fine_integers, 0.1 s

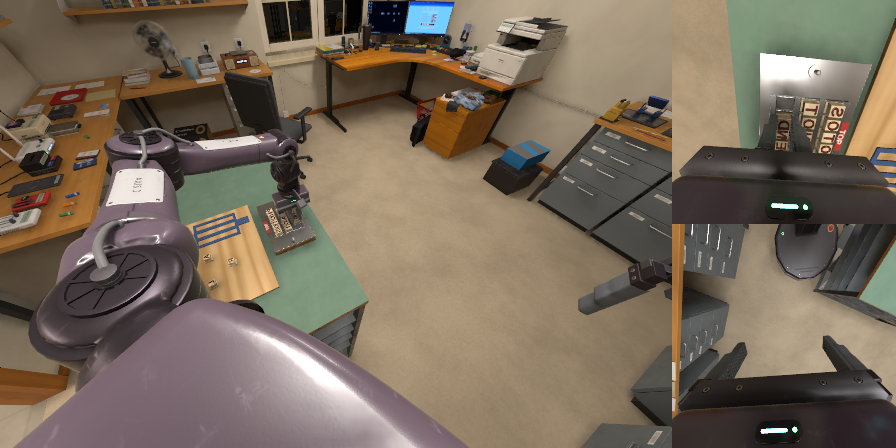R 387 -217 380, 0 0 -100, 0 100 0, 110. L 471 472 57, 0 0 -100, -89 46 0, 18. Base. Head 35 50. Camera 118 46 661, 52 37 -77, 57 -82 0
38659,-21690,38030,-12,-31399,13,11000,47050,47229,5700,-16313,26792,8,1796,0,0,0,6120,8727

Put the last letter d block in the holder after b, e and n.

38658,-21698,38027,-13,-31408,-5,11000,47100,47290,5315,-16301,26788,-5,1028,-5,-5,1,6105,8727
